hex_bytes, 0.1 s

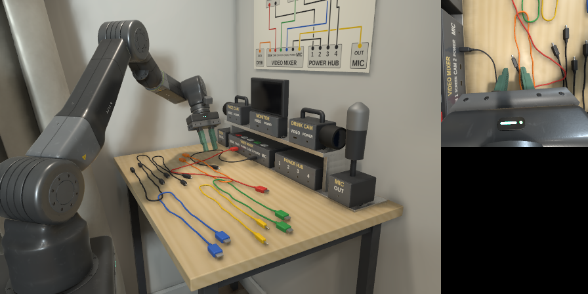R -44 304 1084, 23 89 -39, -86 0 -51, 26. Base. Camera 375, -1 27 96, 100 3 0

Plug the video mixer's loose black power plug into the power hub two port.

8417F9840835806787D1F800800800
